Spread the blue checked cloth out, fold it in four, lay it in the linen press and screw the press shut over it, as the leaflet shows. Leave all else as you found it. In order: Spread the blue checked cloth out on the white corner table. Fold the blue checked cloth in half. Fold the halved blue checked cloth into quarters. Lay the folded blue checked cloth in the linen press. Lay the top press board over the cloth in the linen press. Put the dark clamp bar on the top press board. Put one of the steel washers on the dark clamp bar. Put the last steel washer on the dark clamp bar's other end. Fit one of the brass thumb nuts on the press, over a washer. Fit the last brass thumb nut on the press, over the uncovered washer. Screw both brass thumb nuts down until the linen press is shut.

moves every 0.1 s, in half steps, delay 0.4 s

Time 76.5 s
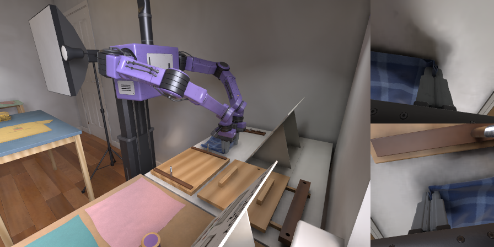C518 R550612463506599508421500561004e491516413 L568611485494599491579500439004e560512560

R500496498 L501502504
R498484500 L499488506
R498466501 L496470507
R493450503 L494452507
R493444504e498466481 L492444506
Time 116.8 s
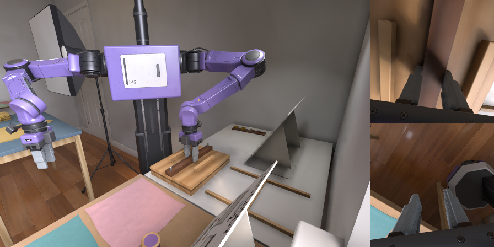C518 R370583395500600500485500599040e319501456 L505602430503600497576496436033e572502447

hold
L500492502
L500480502
L502464499e513482515
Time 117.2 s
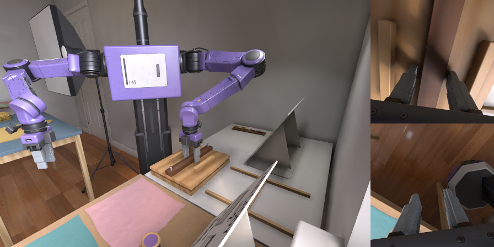C518 R370583395500600500485500599040e319501456 L505603430502600498576497436050e572502447

L505452495502500500500e517478522
L510450492503500503500
L515458487505500505500
L513474489
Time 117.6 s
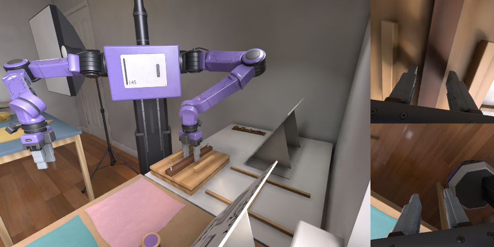C518 R370583395500600500485500599040e319501456 L505599430503600498576496436050e572500448

L508488494
hold
hold
hold
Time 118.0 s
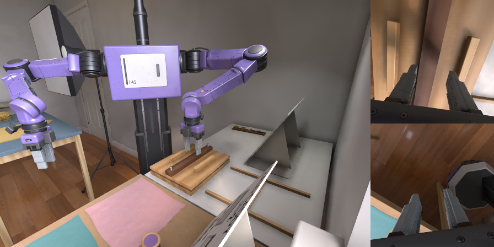C518 R370583395500600500485500599040e319501456 L507591428500600500576500436050e576496453

B500500503
B500500513
B500500527
R502500499 L502500500 B500500541
L504500501 B500500553
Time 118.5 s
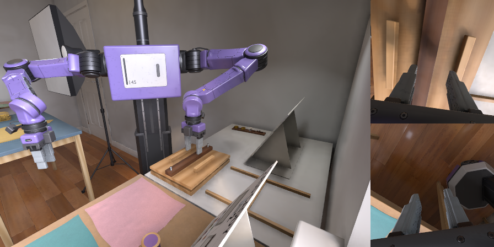C518 R370583395500600500485500599040e319501455 L507591428500600500577500436050e576496454

B500500563
R502498500 B500500570
R502498500 B500500574
B500500576
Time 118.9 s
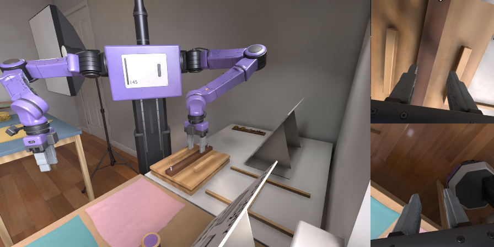C518 R380583388500600500477500597040e325501441 L513591433500600500582500443050e580496468

R502500500 B500500576
B500500572
B500500565
B500500556
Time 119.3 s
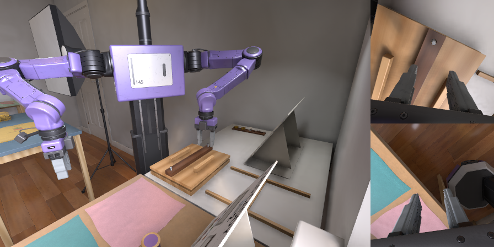C518 R404583376500600500457500590040e340501416 L525591448500600500592500461050e583496497

B500500545
R496500499 B500500532
B500500518
R496500499
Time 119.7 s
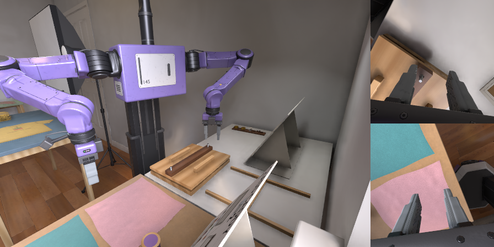C518 R430583369500600500439500580040e358501396 L534591464500600500598500480050e581496523

L499500498
hold
hold
hold
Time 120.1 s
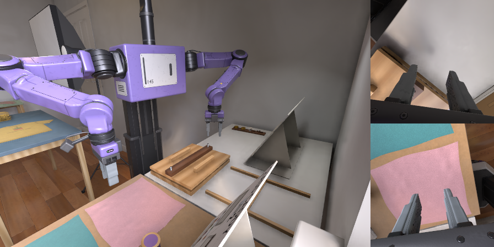C518 R441583368500600500433500574040e364501391 L536591472500600500599500489050e579496531

hold
L519502506497490497487
L542504514493480494500
L570508524490466491500
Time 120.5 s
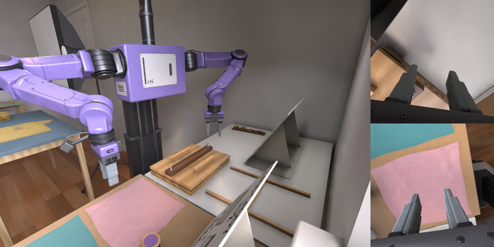C518 R440583368500600500433500574040e364501391 L536591471500600500599500489050e579496531

L589510533486456489500
L600512539485450486500
L601512544485448484500
L600512546485448484500
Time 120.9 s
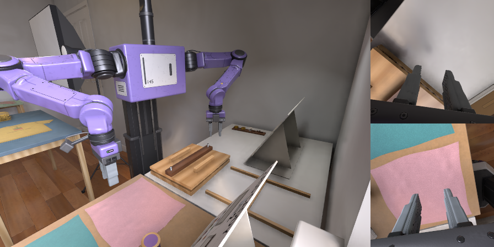C518 R440583368500600500433500574040e364501391 L540592473502600498600498497037e578496538

L595512551485448484500
L592512556483448484500
L586510561483446484500
L583510566483446484500
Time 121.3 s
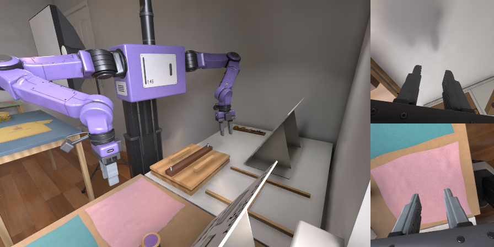C518 R440583368500600500433500574040e364501391 L559594480513599490595491529037e571499557

L578510571485448484500
L572512578485448484500e444510555
L567510583485448486500
L564510589485448484500
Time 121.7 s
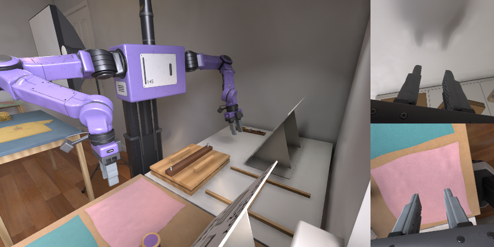C518 R440583368500600500433500574040e364501391 L576596490526596487579487561037e561502572

L559510592485448484500
L554510597483448484500
L549510598483448486500
L543510596485450486500
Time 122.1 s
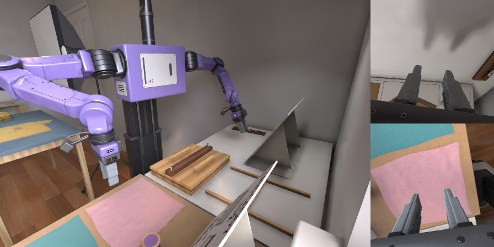C518 R440583368500600500433500574040e364501391 L590598505539591488552488584037e550505583

L537508589489456487500
L528506566490468490500
L519504543494478492500
L510502521
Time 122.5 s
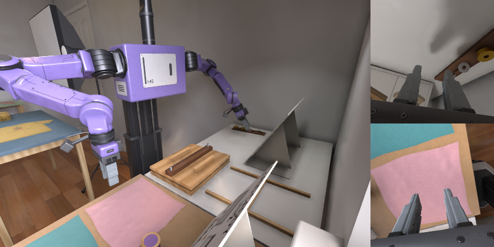C518 R440583368500600500433500574040e364501391 L600600523551586494520495598037e538507590

L503500507
hold
hold
L509512498
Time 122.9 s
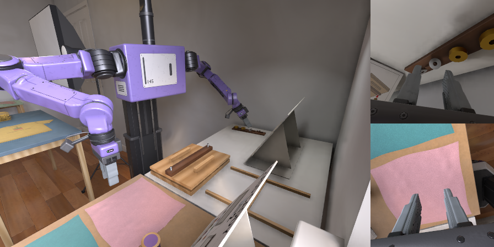C518 R440583368500600500433500574040e364501391 L605601535556583500500500600037e532510592

L517526498
L523534497
L523534499
L519526498
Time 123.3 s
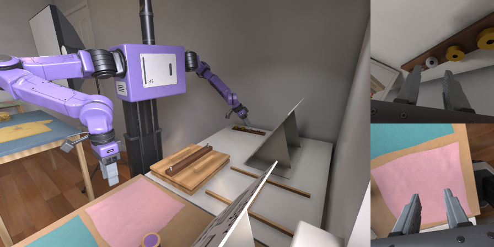C518 R440583368500600500433500574040e364501391 L605602535557582500499500600037e533510592

L513518499
hold
hold
hold
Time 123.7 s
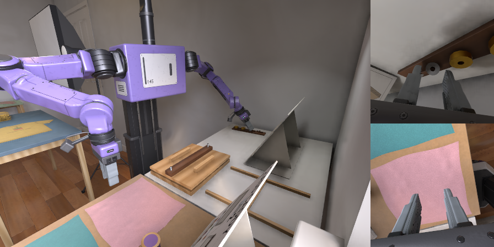C518 R440583368500600500433500574040e364501391 L609608535557582500499500600037e539511588

L500500502500500500463
hold
hold
hold
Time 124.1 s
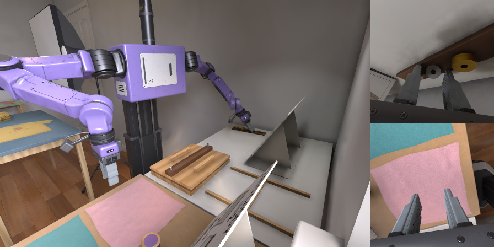C518 R440583368500600500433500574040e364501391 L610609534557582500499500600037e540512588

L500498500
L498480500
L494460492501502502500
L475454467503508507500
L451464437505518513500
L432474412509526516500
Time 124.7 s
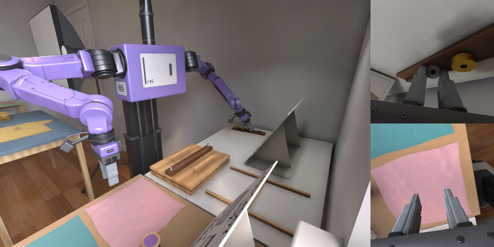C518 R440583368500600500433500574040e364501391 L610609535557582500499500600023e539511588

L423482400510528521500
L417486399510530521500
L414486400509530523500
L411484404509532523500
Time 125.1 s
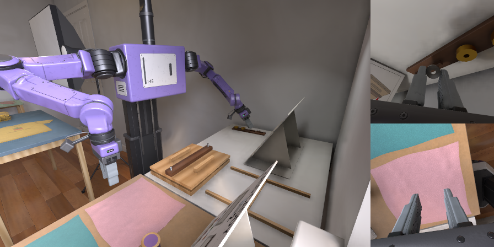C518 R440583368500600500433500574040e364501391 L602600525551586498509497600023e540509588

L409484403509530523500
L407484405508530520500
L404484408510530521500
L401484412509532523500
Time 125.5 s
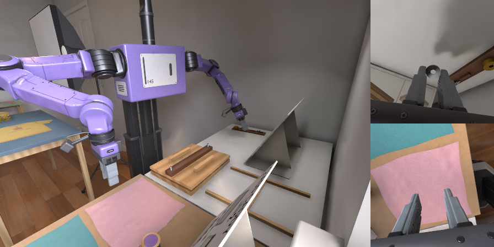C518 R440583368500600500433500574040e364501391 L588598509540592495526494596023e552506581

L399484415509532523500e574464384
L396482416507530522500e561472379
L396482418507530522500
L394482418507530522500
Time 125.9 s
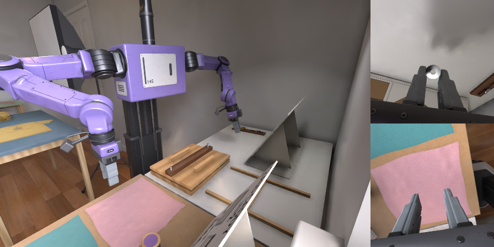C518 R440583368500600500433500574040e364501391 L571595491526596494546493589023e568500564

L396484418508528520500
L398486417506524518500e511486357
L401490412505518513500e498498358
L407492407502512509500e485500359
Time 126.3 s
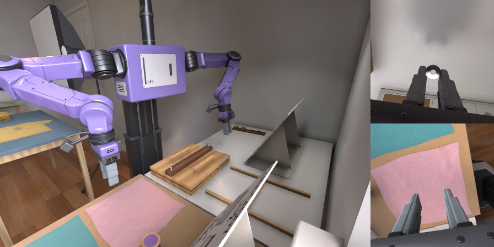C518 R440583368500600500433500574040e364501391 L551592476512599496563495577023e577494540

L412496402501506506500e472506362
L415498398e462510370
L417500397e451512376
L417498397e443512384
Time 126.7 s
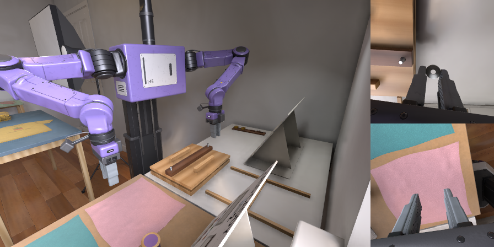C518 R440583368500600500433500574040e364501391 L533590461502600500574498567023e578492512

L419498397e438514395
L417498397e432520404
L418498395e427520409
L420500395e418524418
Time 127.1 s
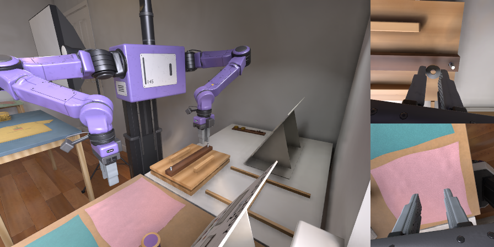C518 R440583368500600500433500574040e364501391 L516589443500600501576499566023e569494489

L421498396e416526427
L424500402e416524437
L434500413e418526446
L451498435e440520466
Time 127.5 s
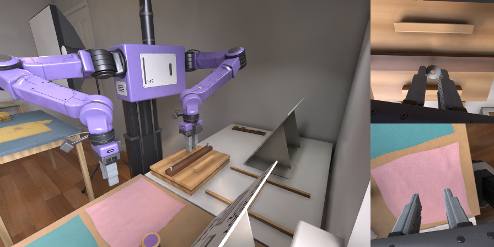C518 R440583368500600500433500574040e364501391 L501589424500600501576499566023e555497471

L469498456
L487498476
hold
hold
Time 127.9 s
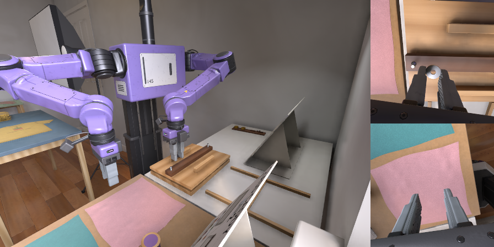C518 R440583368500600500433500574040e364501391 L487589407500600501576499566023e540502461

hold
hold
hold
L500502500
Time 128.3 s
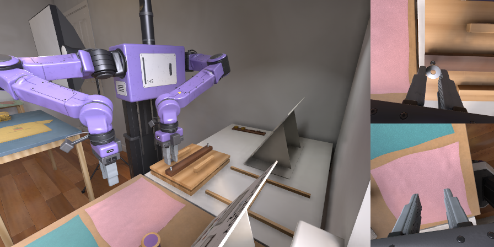C518 R440583368500600500433500574040e364501391 L484589403500600500575500566023e538503460

L502508500
L502512500
L502514499
L500512498
L500512500
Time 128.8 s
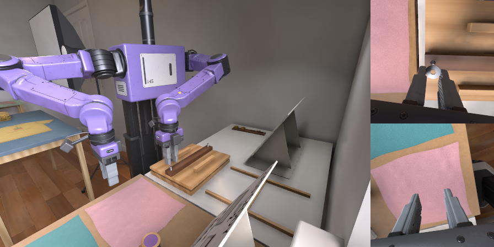C518 R440583368500600500433500574040e364501391 L484590403500600500575500566023e538503460

L502512500
L502514500
L502514499
L500514500
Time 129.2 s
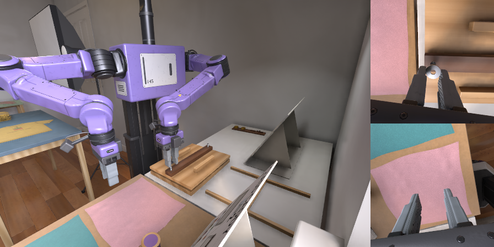C518 R440583368500600500433500574040e364501391 L484592403500600500575500566023e537504460

L500512500
L500512500
L500512500
L500514500
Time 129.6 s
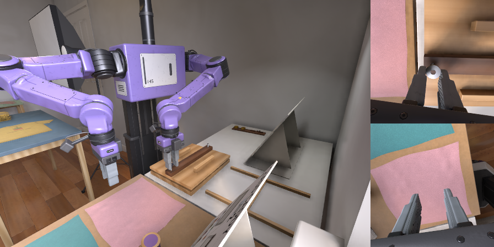C518 R440583368500600500433500574040e364501391 L485595403500600500575500566023e537506459

L500516500e496514499
L500510500e500512502
hold
hold
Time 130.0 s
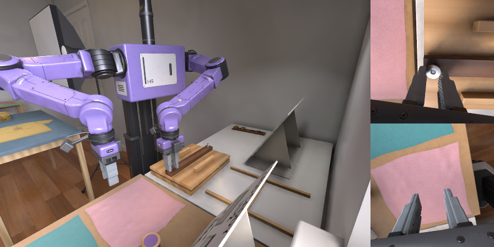C518 R440583368500600500433500574040e364501391 L485597403500600500575500566023e536507459

hold
L500500500500500500510
L500500500500500500507
hold
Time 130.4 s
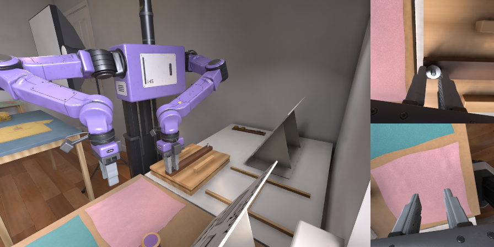C518 R440583368500600500433500574040e364501391 L485598403500600500575500566023e536509460

hold
L500498500
L502482500
L503462503
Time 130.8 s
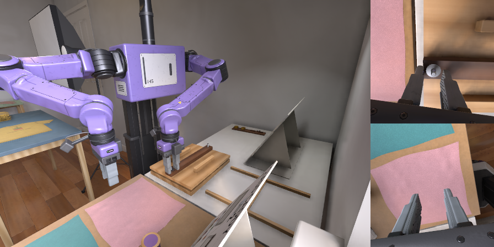C518 R440583368500600500433500574040e364501391 L485598403500600500575500566030e536509460

L521454525e540464515
L544460551498502500500e567462532
L566476577499504498500e582464546
L578490590499504498500e590468562
L580498597499504498500e585472567
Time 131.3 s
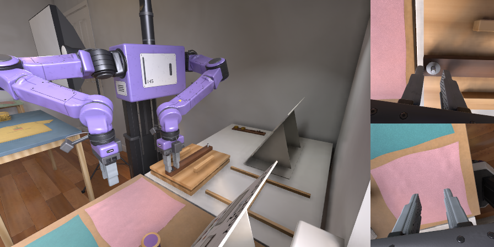C518 R440583368500600500433500574040e364501391 L485594403500600500575500566030e539504460

L582500597498504500500e581476576
L582502597499504498500e577476584
L582502597499504498500e573484593
L582502597499504498500e567482600
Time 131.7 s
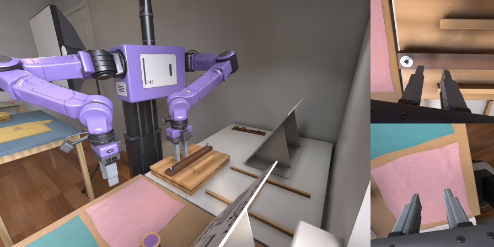C518 R440583368500600500433500574040e364501391 L497590417501600498577501564030e555498471

L582502599499504498500e561484609
L582500597499504498500e553488617
L582502597499506498500e545490625
L585502596499506498500e534494635
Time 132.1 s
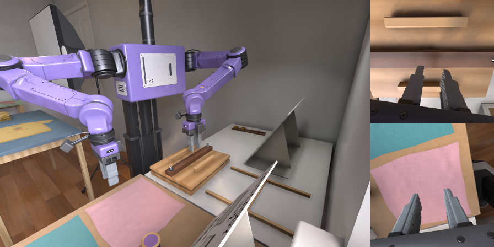C518 R440583368500600500433500574040e364501391 L512590434502600496578501562030e569495487

L585504594499506498500e524498645
L588508590499506498500e510506650
L591508587499506498500e495512655
L595510586497506497500e477514653
